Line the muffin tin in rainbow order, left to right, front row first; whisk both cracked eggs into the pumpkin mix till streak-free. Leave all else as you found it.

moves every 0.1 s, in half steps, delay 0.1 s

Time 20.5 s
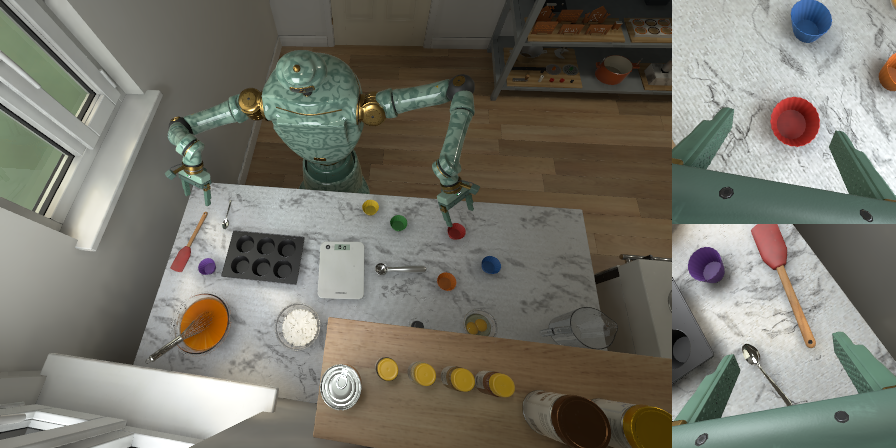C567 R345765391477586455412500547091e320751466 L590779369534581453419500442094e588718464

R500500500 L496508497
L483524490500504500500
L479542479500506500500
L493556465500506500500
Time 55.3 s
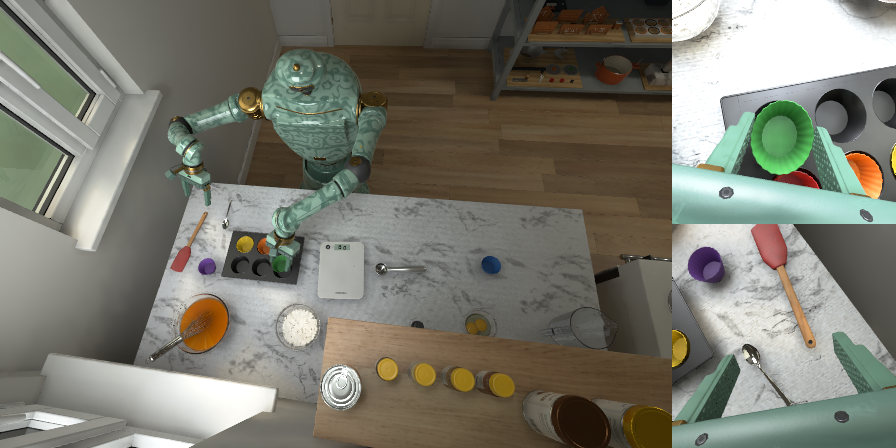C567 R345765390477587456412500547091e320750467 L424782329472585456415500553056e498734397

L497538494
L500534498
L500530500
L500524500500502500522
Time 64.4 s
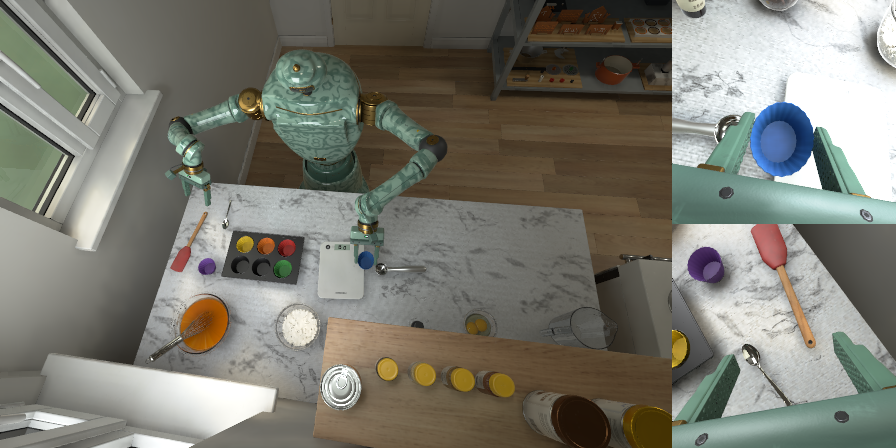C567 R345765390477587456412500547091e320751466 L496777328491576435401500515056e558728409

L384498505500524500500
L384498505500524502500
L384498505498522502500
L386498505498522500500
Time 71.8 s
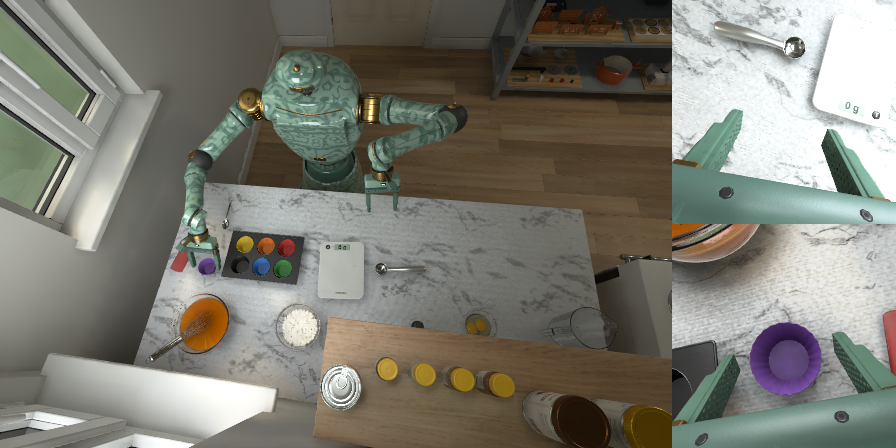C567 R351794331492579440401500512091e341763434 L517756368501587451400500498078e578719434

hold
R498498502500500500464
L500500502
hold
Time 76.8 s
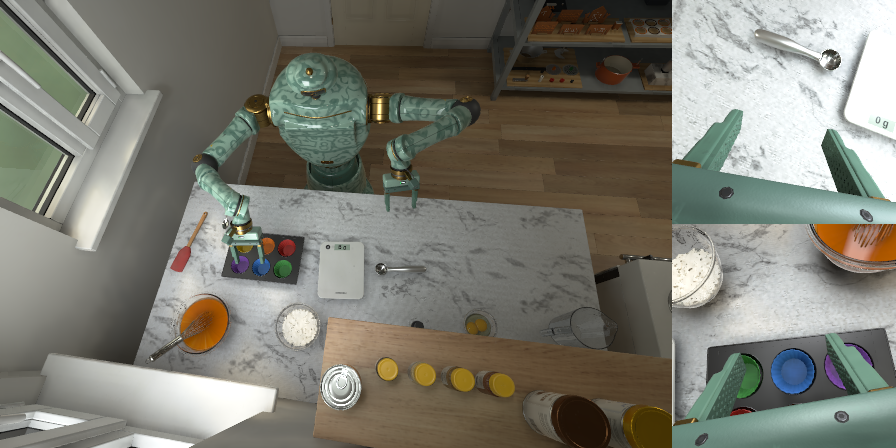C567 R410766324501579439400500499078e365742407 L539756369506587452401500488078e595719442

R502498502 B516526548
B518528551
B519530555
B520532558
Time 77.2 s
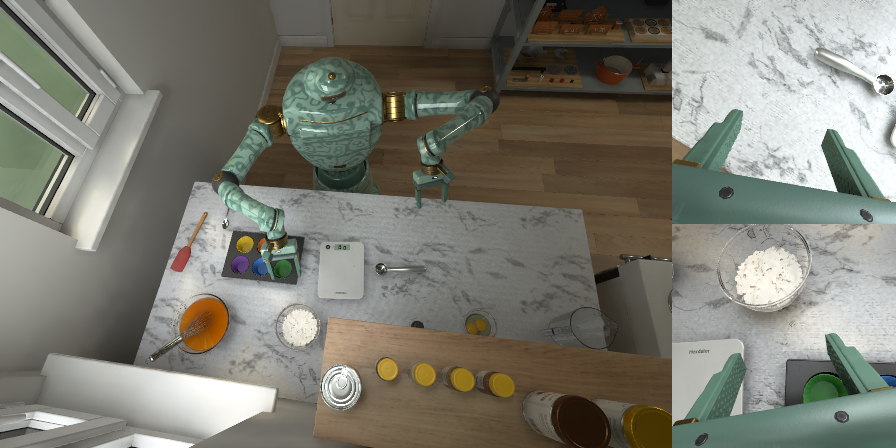C567 R446766311509579440401500485078e392742386 L568756374513587453403500474078e614719454

B520533561
B521534563
B522535564
B522536564
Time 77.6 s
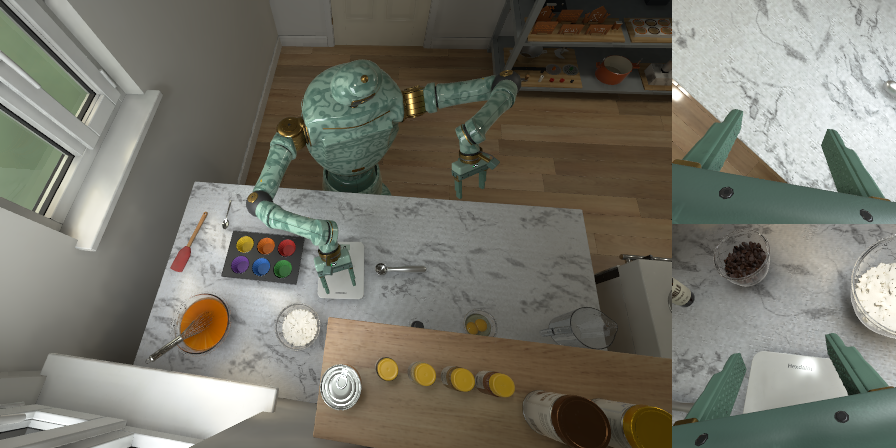C567 R495766302519579442405500468078e428742366 L603756386521587456410500457078e634719473

B522537566
B522536565
B522535565
B521535563
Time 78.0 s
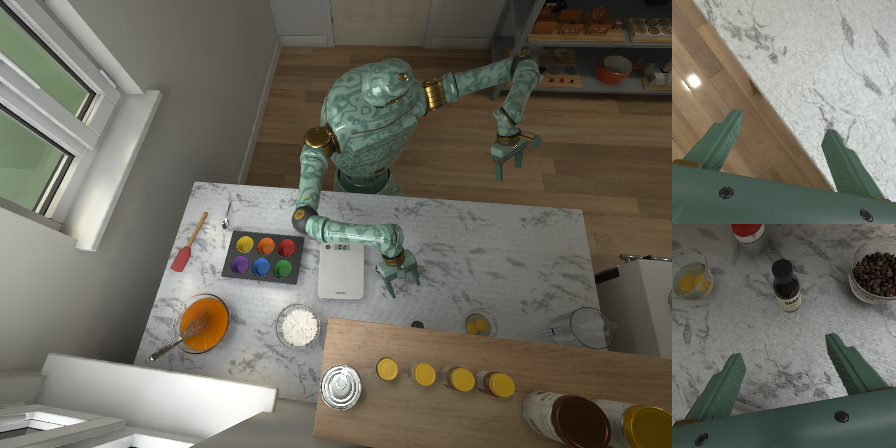C567 R547766302530579447413500450078e470742352 L638756405529587461419500441078e652719496

B520534561
B520532559
B519530556
B518529552
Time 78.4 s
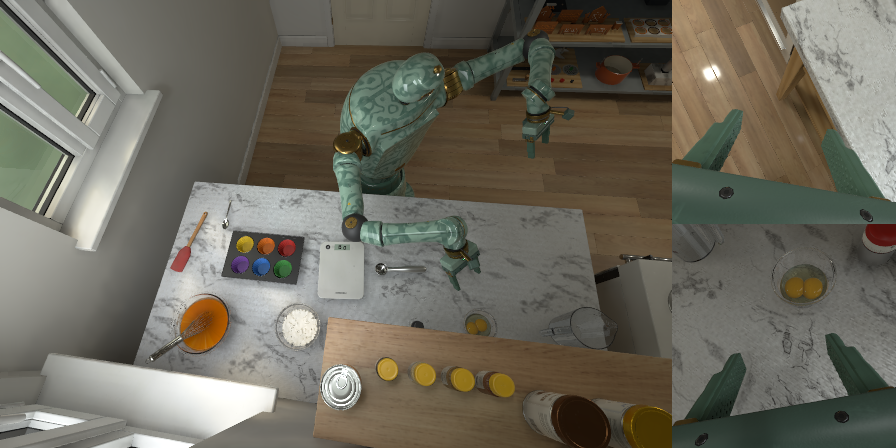C567 R595766311539579453423500436078e509742346 L667756428535587466431500428078e664719520

B517527549
B516524545
B514522541
B512519535
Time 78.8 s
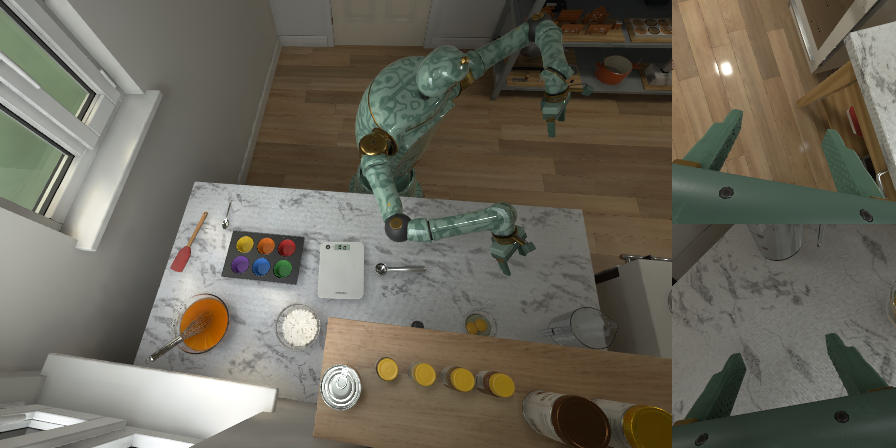C567 R631766324545579459433500426078e539742347 L686756450539587471442500419078e670719539

B511517531
B509514525
B507510520
B505507514
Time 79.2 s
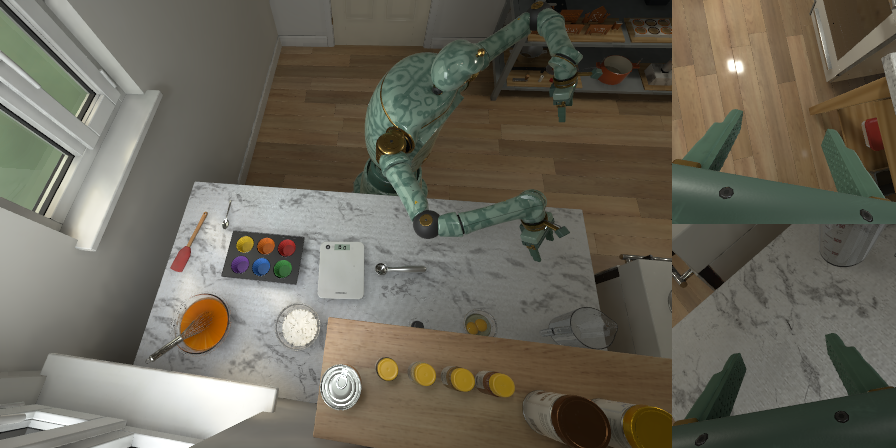C567 R652766334548579463439499420078e557742349 L696756464542587475449500414078e672719551

B503504508
hold
hold
hold
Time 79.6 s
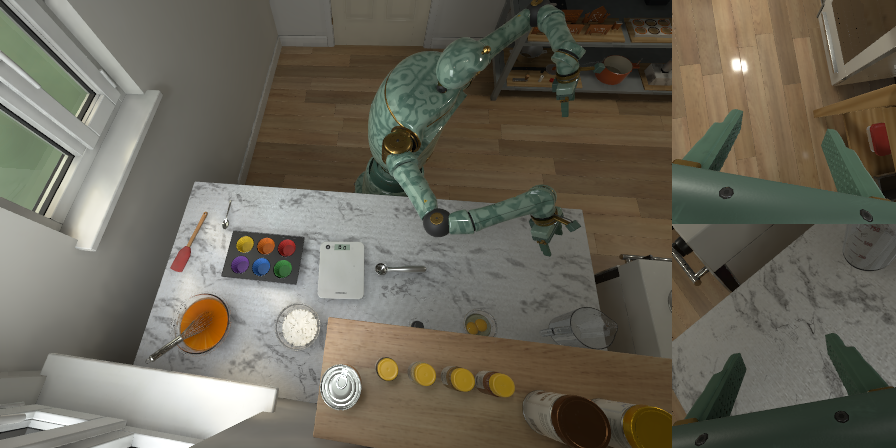C567 R656766337549579464441500419078e560742350 L698756467542587476450500413078e673719553

hold
hold
R478512483500502500500
R453526464502506498494
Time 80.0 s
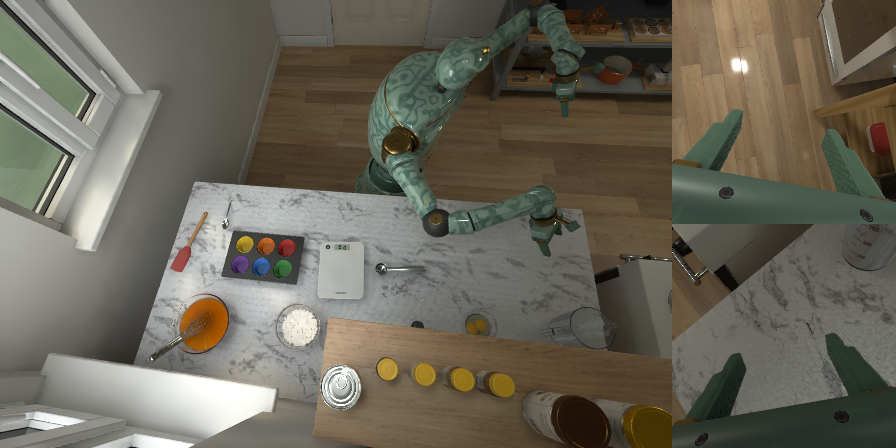C567 R656766337549579464441500419078e558743349 L698756467542587476450500413078e673719553

R430528445503512496500
R417522434505516495493
R410512431507520495500
R410502429507522495493
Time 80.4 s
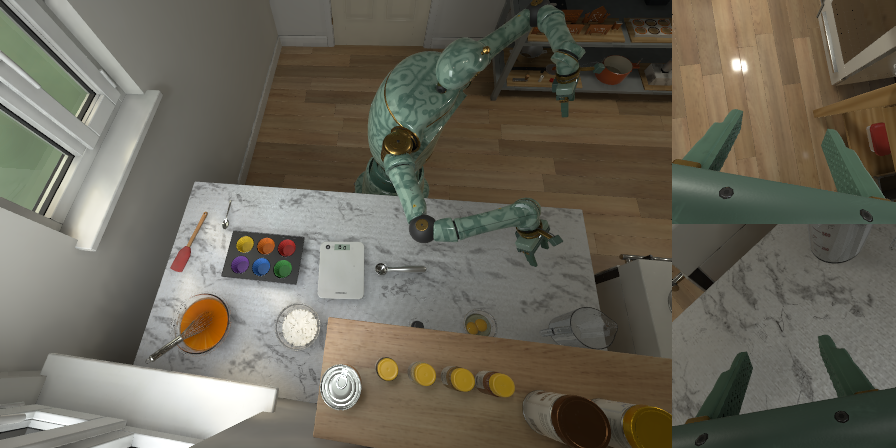C567 R641771325548579462434504425065e543747345 L698756467542587476450500413078e673719553

R410500429507522495500
R410498429507522495492
R408500429507522495500
R408498429505522493494
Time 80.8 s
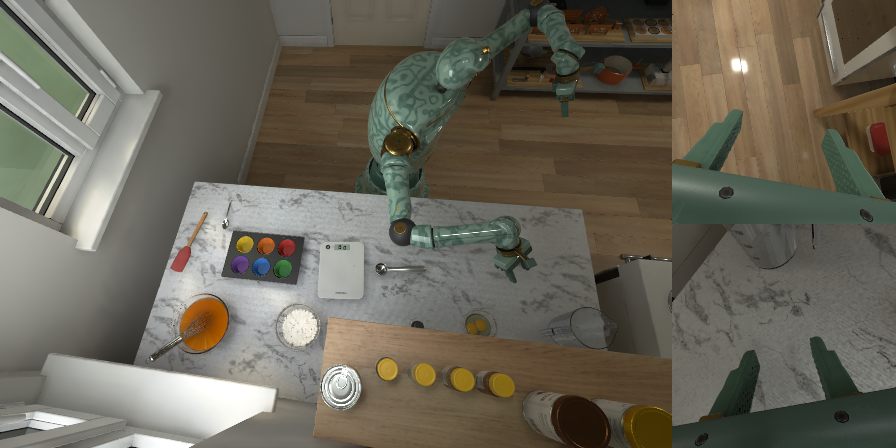C567 R623771310545580459423511437050e528748345 L698756467542587476450500413078e673719553

R410500429505522495500
R410502429507522495497
R410504431507518495500
R410508431505516495500
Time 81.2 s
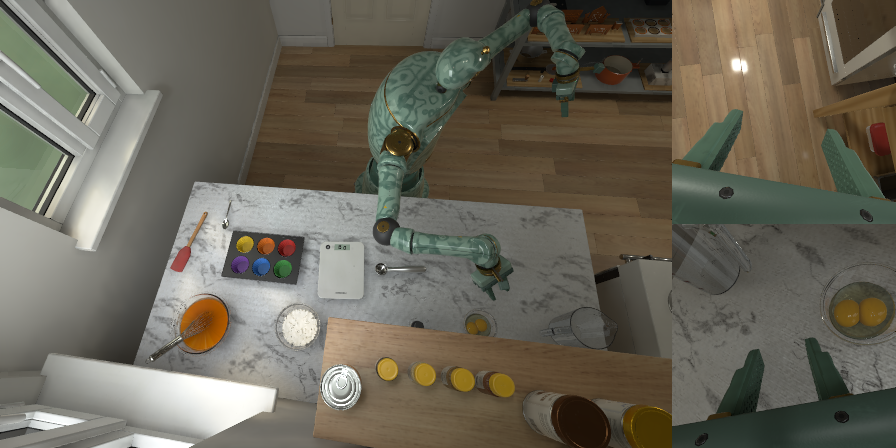C567 R604772295541580456415517450041e516748347 L698756467542587476450500413078e673719553

R412510431503514496500
R415512435504512497500
R428510447502508498500
R449508462500506500500
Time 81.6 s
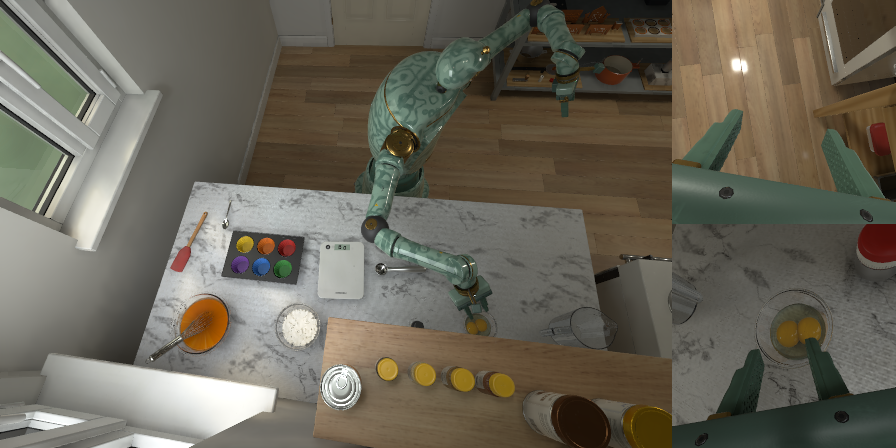C567 R586774281539580455411520459041e509748349 L698756467542587476450500413078e673719553

R473504479500504500500
hold
hold
hold
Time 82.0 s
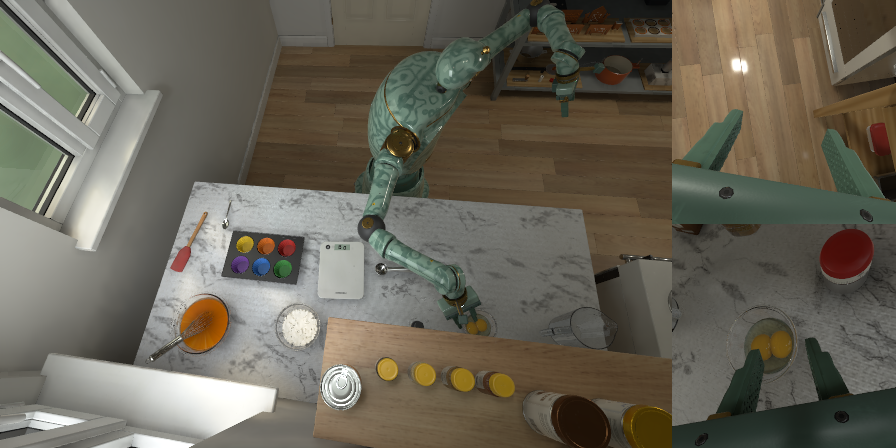C567 R581775277539580454410521461041e508748349 L698756467542587476450500413078e673719553

hold
R501526494
R502552486
R509564479
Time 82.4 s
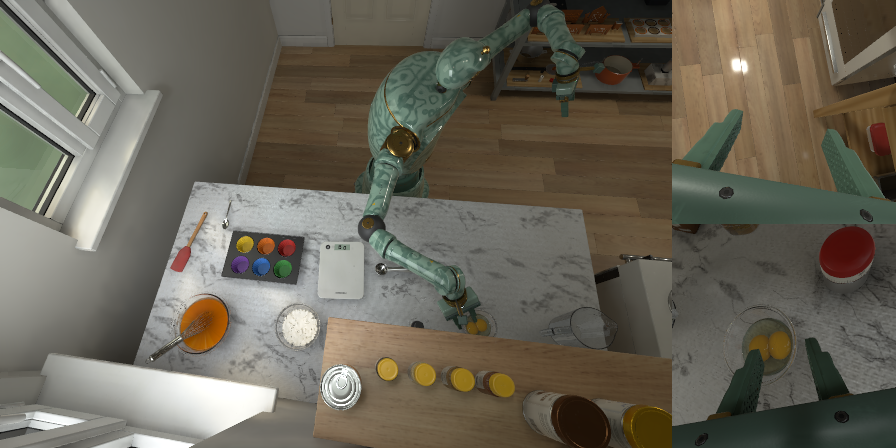C567 R582780275538580454410521461041e508749349 L698756467542587476450500413078e673719553

R519554475
R521544475
R517534480
R509520489
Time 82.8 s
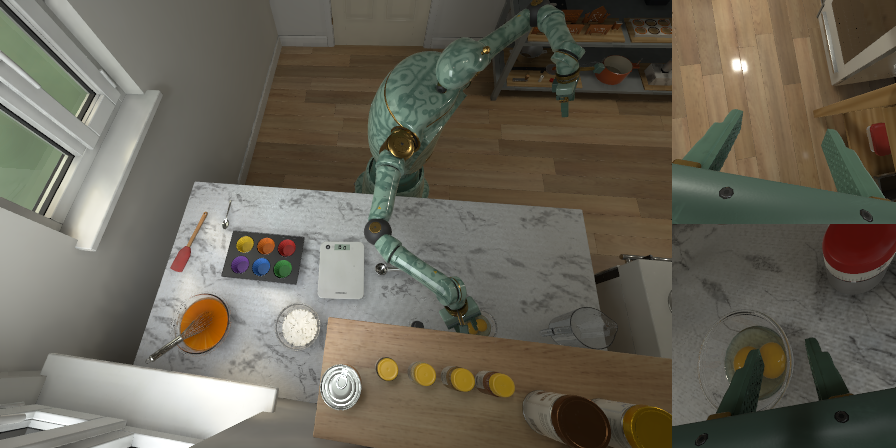C567 R586790270539580455410521461041e514753347 L698756467542587476450500413078e673719553

hold
hold
R498496502500500500460
hold
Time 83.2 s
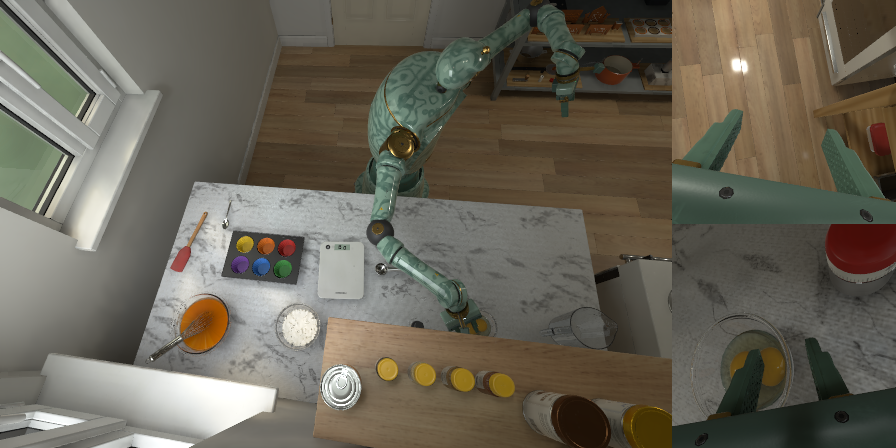C567 R586791270539580455410521461040e515754347 L698756467542587476450500413078e673719553

hold
hold
R500492500
R500468502
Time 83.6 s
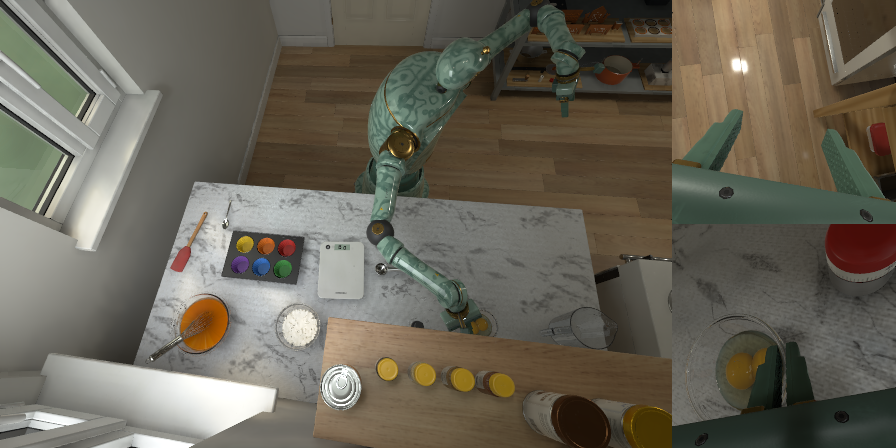C567 R586791270538580455410520461006e515753347 L698756467542587476450500413078e673719553

R499442504
R492422519
R487416538
R480430561
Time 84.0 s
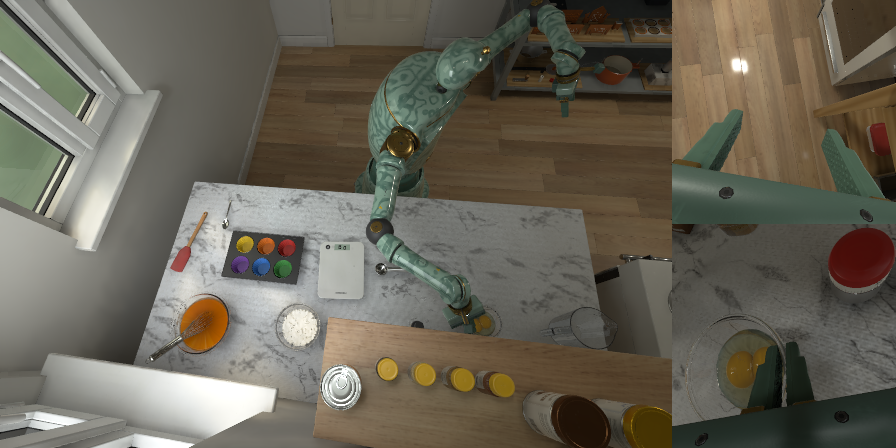C567 R585777273538580454410520461006e513749348 L698756467542587476450500413078e673719553

R474452578
R469468589
R468476595
R468478595
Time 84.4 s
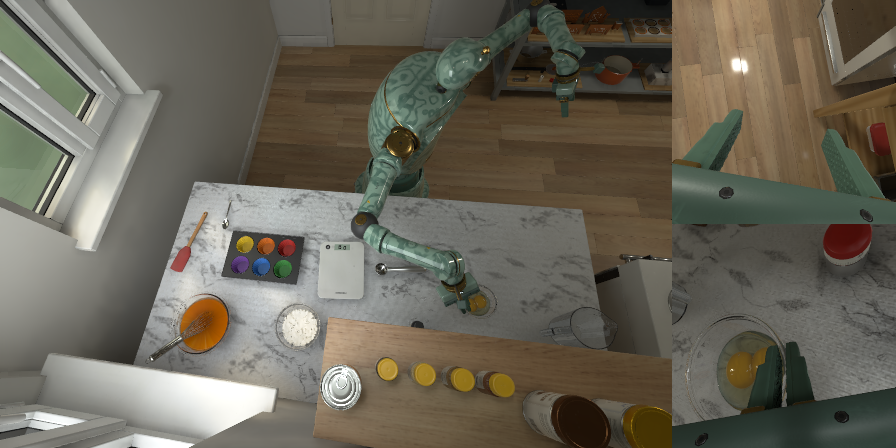C567 R579770291538580454410520461006e499745353 L698756467542587476450500413078e673719553

R470478591500500500500
R476482576
R482486559
R490492534
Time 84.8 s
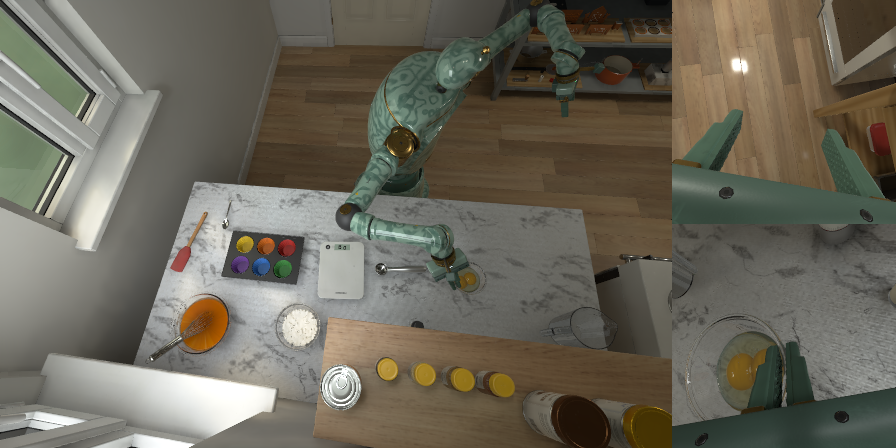C567 R574766306538580454410520461006e489742359 L698756467542587476450500413078e673719553

hold
hold
hold
hold
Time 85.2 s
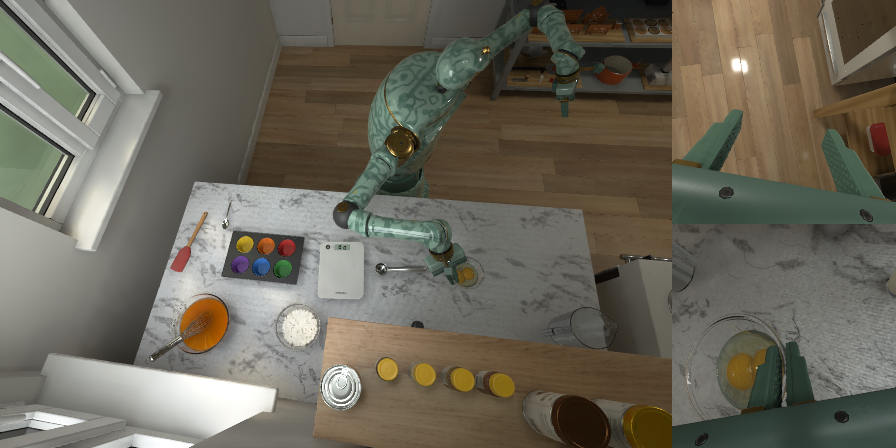C567 R573766308538580454410520461006e488742359 L698756467542587476450500413078e673719553

hold
hold
hold
B498499500
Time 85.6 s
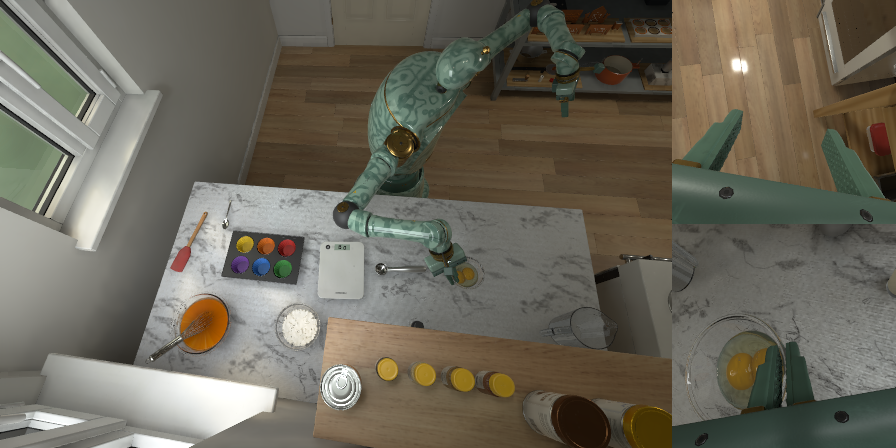C567 R573766308538580454410520461006e488742359 L698756467542587476450500413078e673719553

R498498502500500498500 B494496500
B488492500
B482488500
B477484501
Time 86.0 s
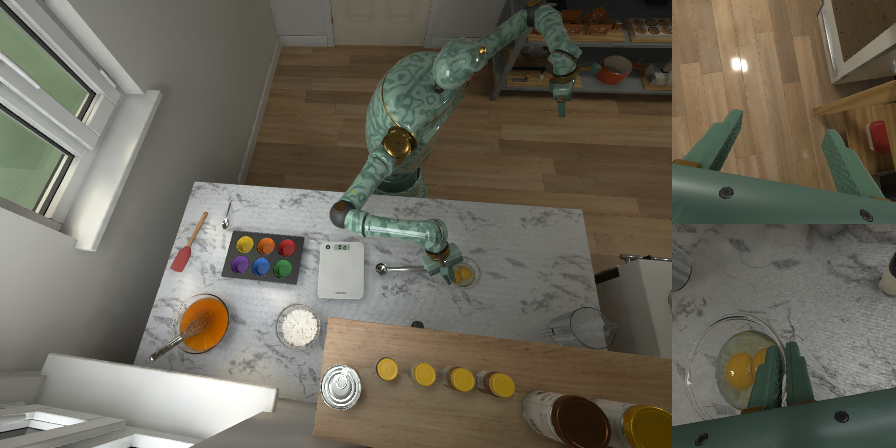C567 R568766308538580454410520461006e482742360 L693756468542587476450500413078e667719553

B472481501
B467478501
B463475501
B460472501
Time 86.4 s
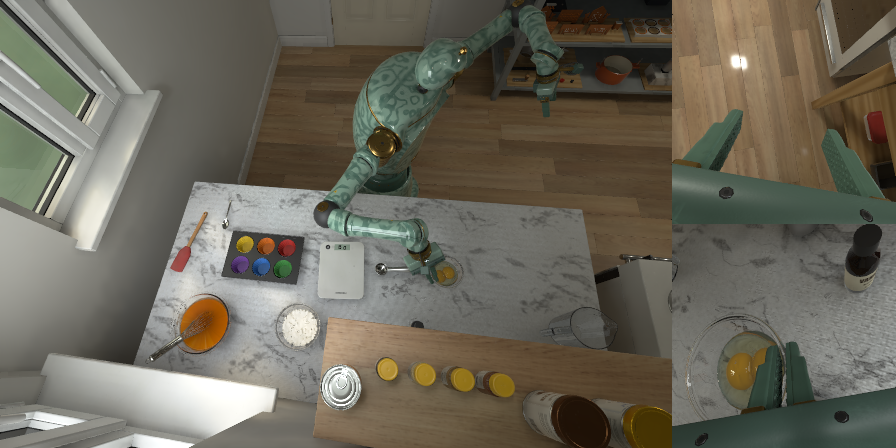C567 R553766309538580454410520461006e467742361 L677756469542587476451500413078e651719555

B457470501
B453468501
B451467501
B449466501
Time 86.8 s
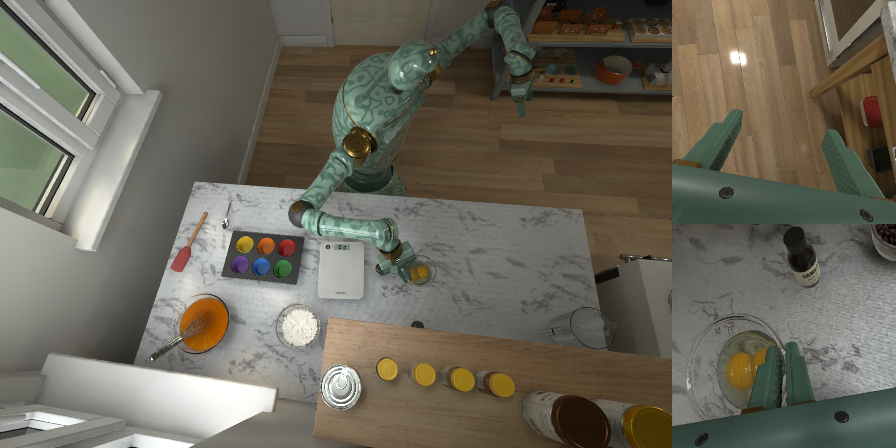C567 R530766311539580454411520460006e444742362 L654756471542587476451500413078e628719556

B449466501
B449466501
B449465501
B450466501
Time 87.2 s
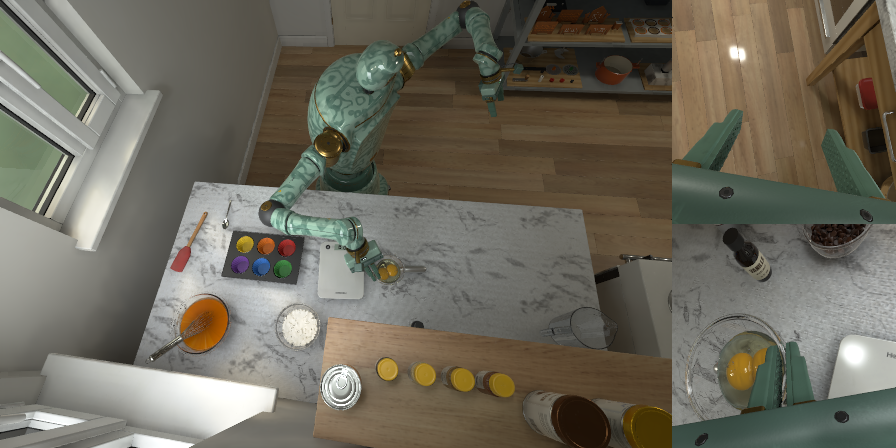C567 R505766313539580454411520460006e419742363 L628756473542587476451500413078e602719558

B452467501
B455469501
B457471501
B460473501
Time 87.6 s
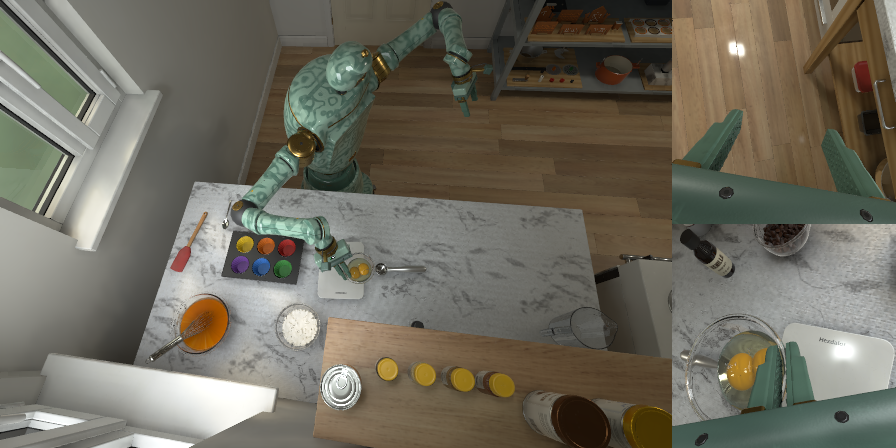C567 R482766314539580455411521460006e396742364 L605756475543587476451500413078e579719560

R500496502 B463475501
B468478501
B473482500
B478485500
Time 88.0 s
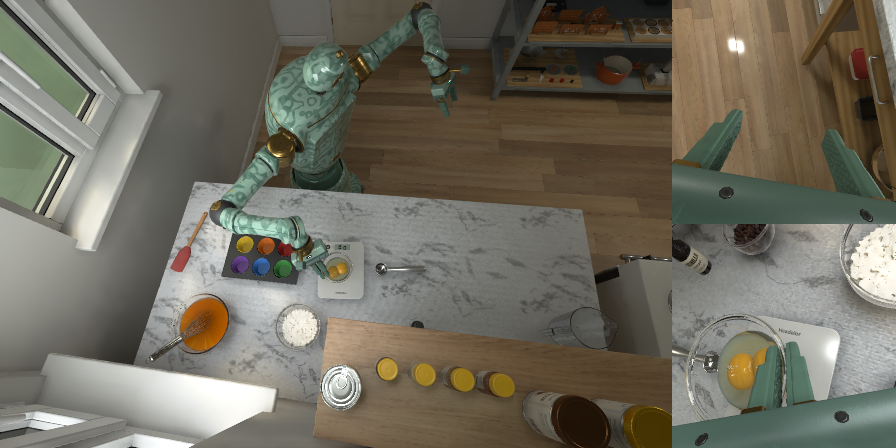C567 R466766315539580455411521460006e380742365 L588756476543587476452500412078e562719561

B484489500
B489493501
B494497500
hold
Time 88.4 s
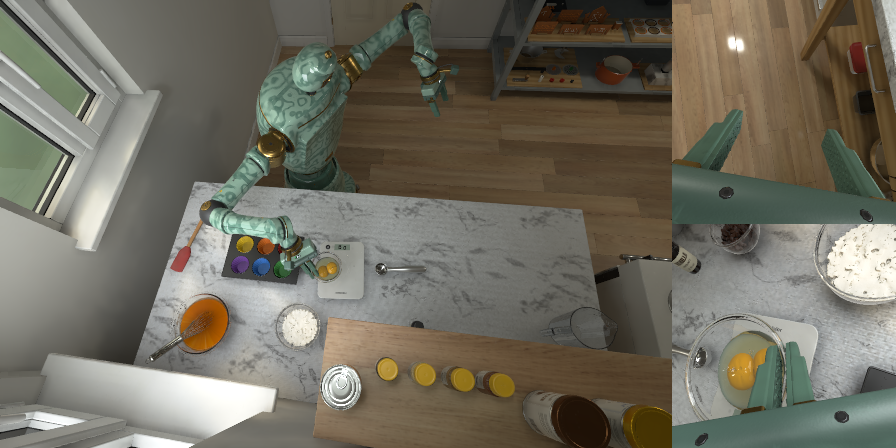C567 R460766315539580455411521459006e374742366 L582756476543587476452500412078e556719562

hold
hold
hold
hold
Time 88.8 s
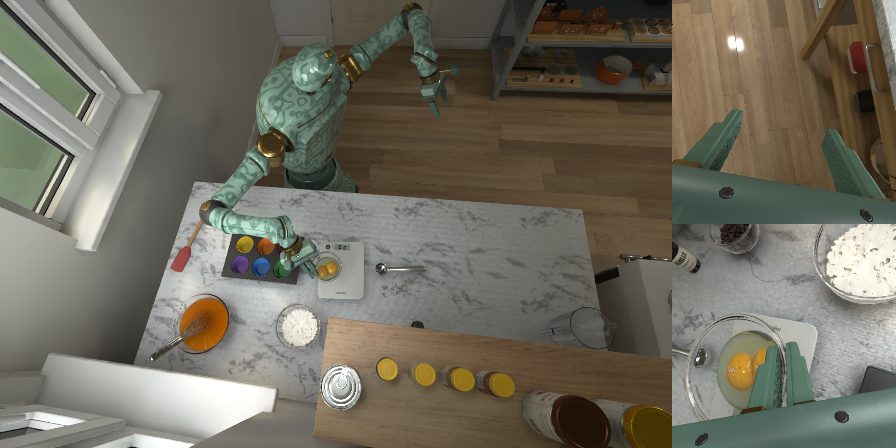C567 R460766315539580455411521460006e374742366 L582756476543587476452500412078e556719562

hold
hold
hold
hold
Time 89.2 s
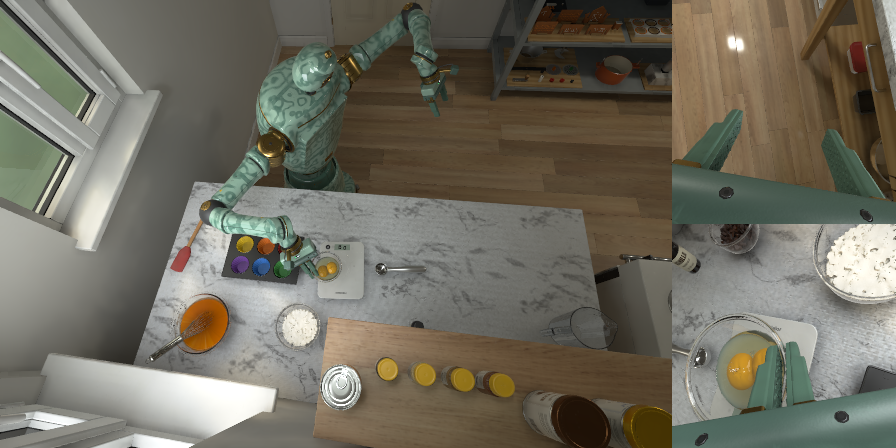C567 R460766315539580455411521460006e374742366 L582756476543587476452500412078e556719562

hold
hold
hold
hold
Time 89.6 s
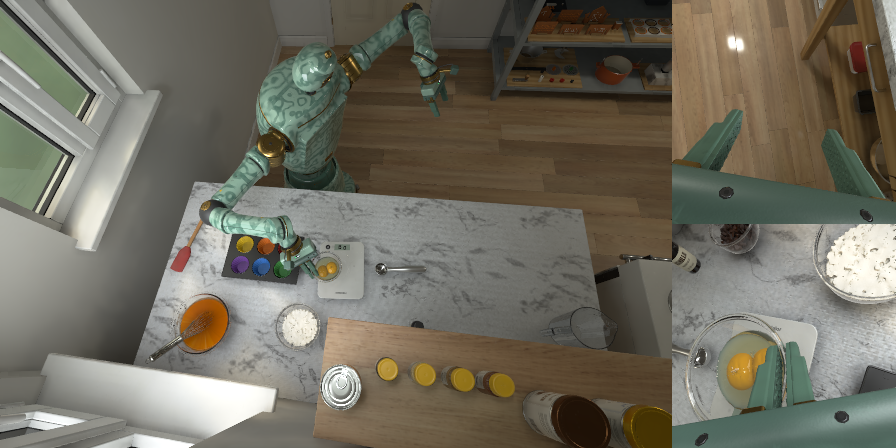C567 R460766315539580455411520460006e374742366 L582756476543587476452500412078e556719562

hold
R472480500500502500500
R443464495500504500500
R416462493500508502500
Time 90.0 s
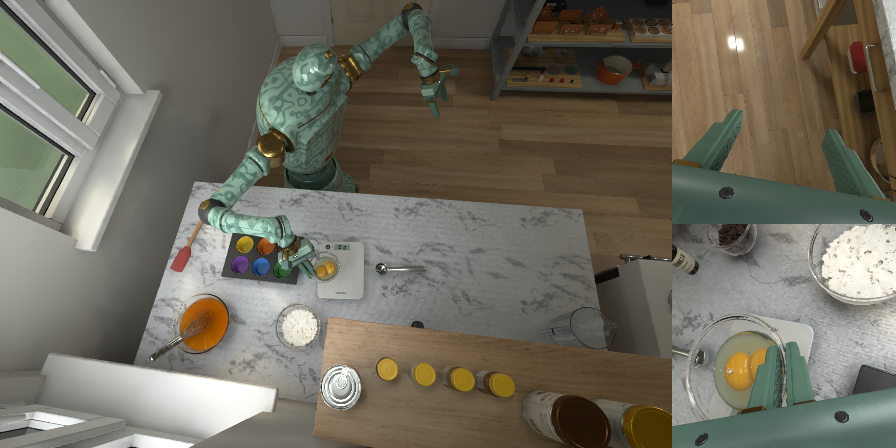C567 R455763315538580454410520461006e370741368 L582756476542587476452500412078e556719562

R404470491502512502500
R396482490503514504500
R392492488501516504500
R392498488501516504500e456490552
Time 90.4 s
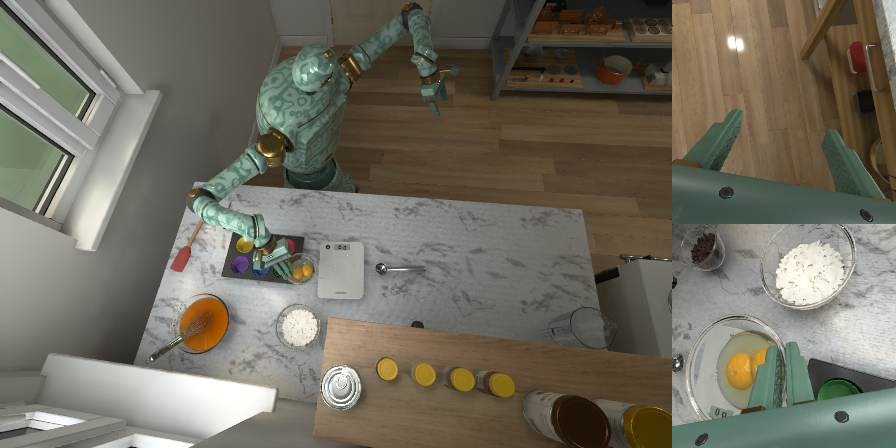C567 R434759312531582452406518469006e360737378 L582756476542587476452500412078e556719562

R392498488501516504500e462494549
R394500490503516506500e466496547
R392498490503516506500
R392498488501516504500
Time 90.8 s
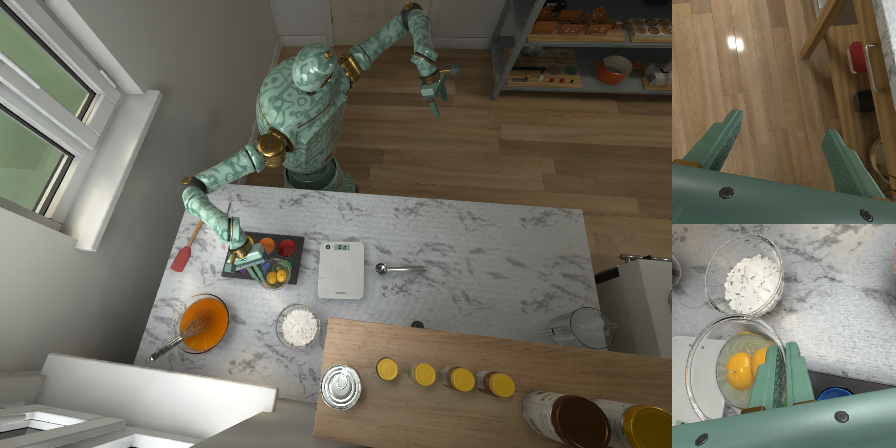C567 R411760309523583450403515480006e353736388 L582756476542587476452500412078e556719562

R392498488501516504500
R394498490501516504500
R394496490503516506500
R392496490501516506500e489496526
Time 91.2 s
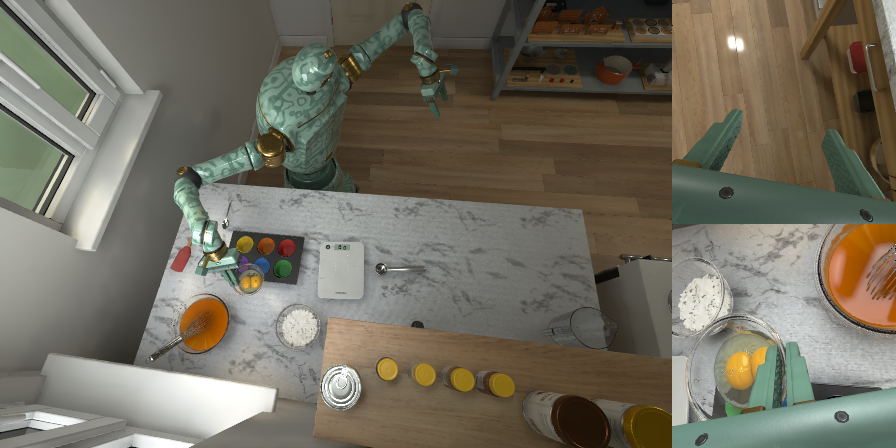C567 R389760307514584448401511492006e348733396 L582756476542587476452500412078e556719562

R394498490501516504500
R392500490501516504500
R392498490501516504500
R392498490501516506500
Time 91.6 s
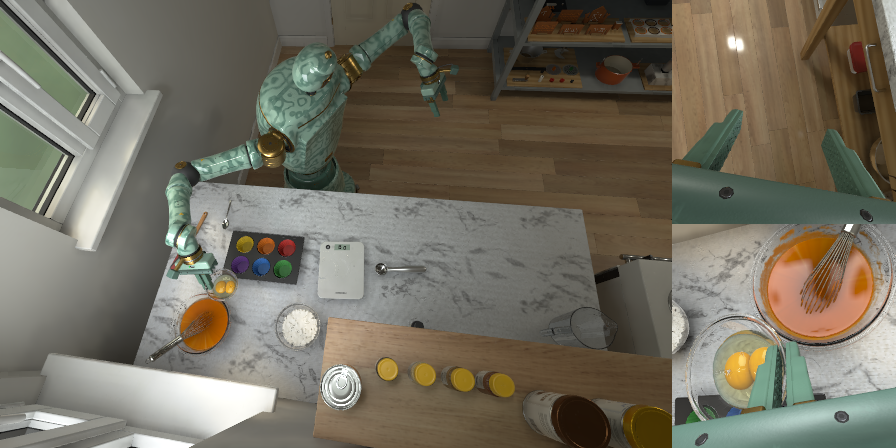C567 R366760304505585448400508503006e347733400 L582756476543587476452500412078e556719562

R394498490501516506500
R394498490501516504500e501498494
R394500490501516504500e504502487
R396504490501516504500
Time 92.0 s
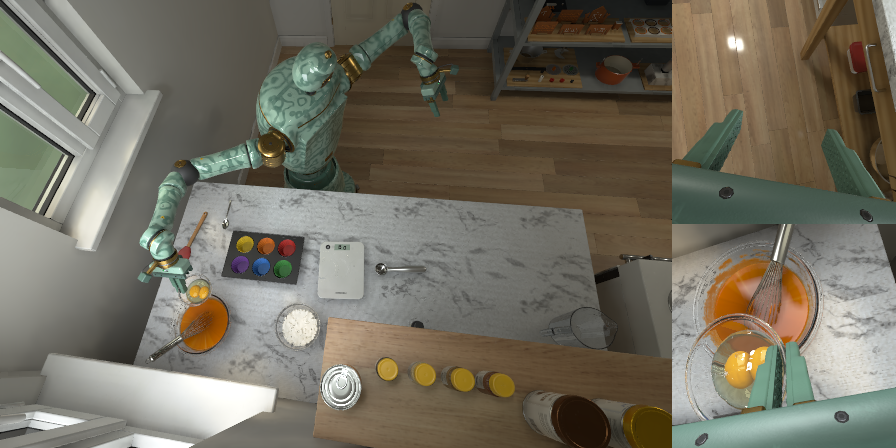C567 R344760302496586449401504514006e347732400 L582756476543587476452500412078e556719562

R400510489501514504500
R418514491501510504500
R437516494500506502500
R467512496
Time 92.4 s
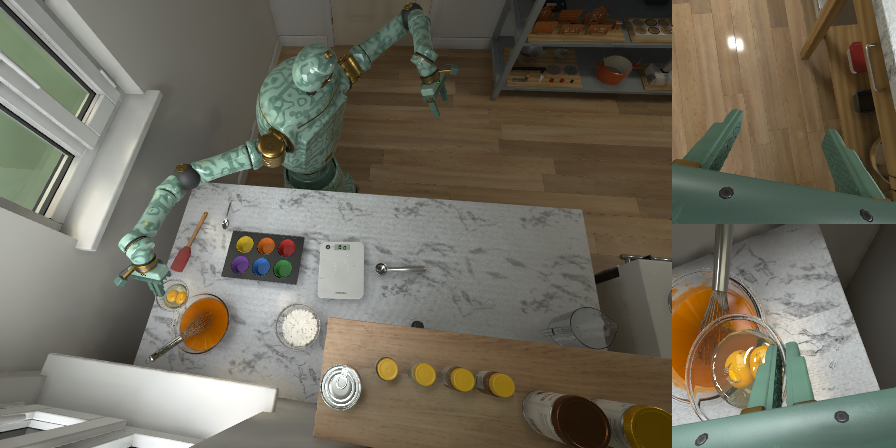C567 R326763300490586450402502522006e349732395 L582756476543587476452500412078e556719562

R490504499500502500500
hold
hold
hold
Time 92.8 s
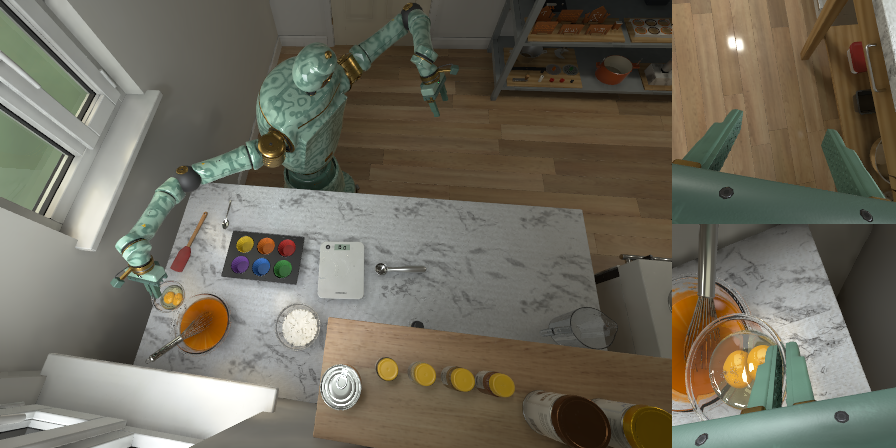C567 R325764299490586450403501522006e350732395 L582756476543587476452500412078e556719562

hold
R500498500498500500500
R502498500
hold
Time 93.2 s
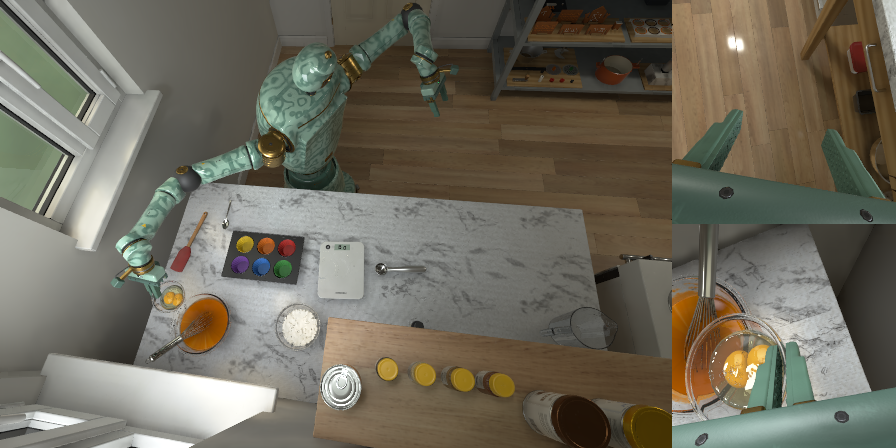C567 R325764299489586450403501522006e349732395 L582756476543587476452500412078e556719562

hold
hold
hold
hold
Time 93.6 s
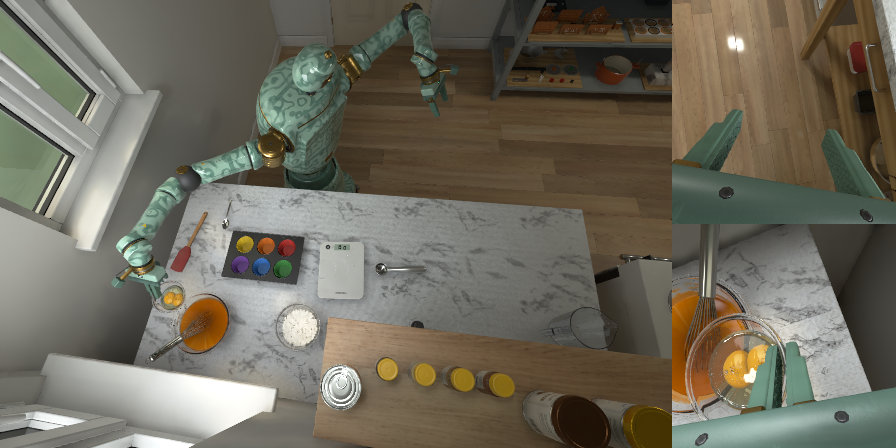C567 R325764299489586450403501522006e349732395 L582756476543587476452500412078e556719562

hold
hold
hold
hold
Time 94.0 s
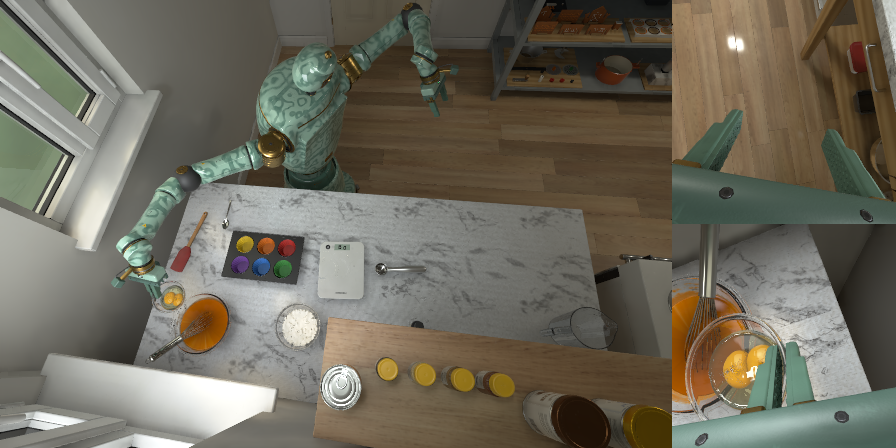C567 R325764299489586450403501522006e349732395 L582756476543587476452500412078e556719562

hold
hold
hold
hold
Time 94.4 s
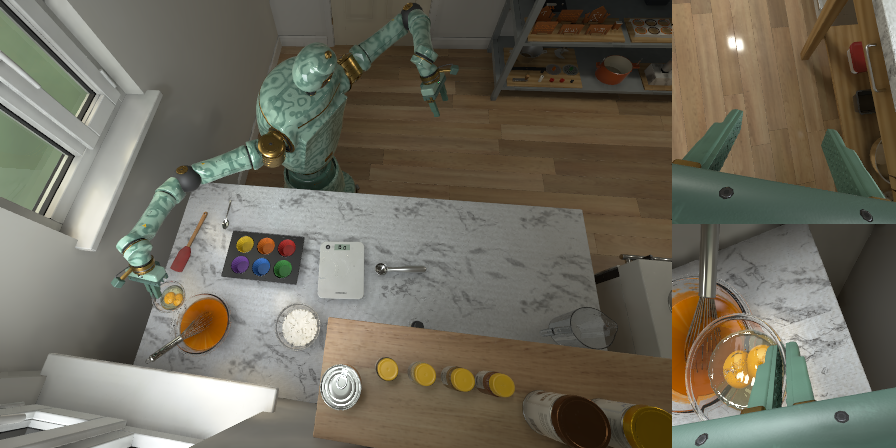C567 R325764299489586450403501522006e349732395 L582756476543587476452500412078e556719562

hold
hold
hold
hold
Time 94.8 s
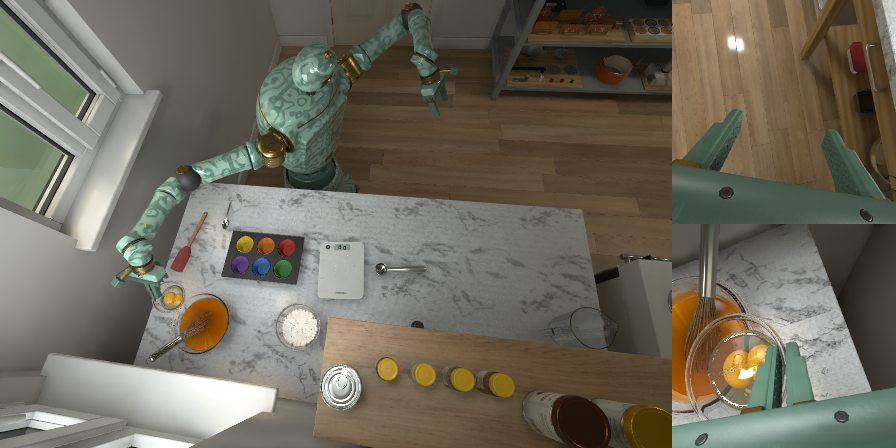C567 R325764299489586450403501522006e349732395 L582756476543587476452500412078e556719562

hold
hold
hold
hold
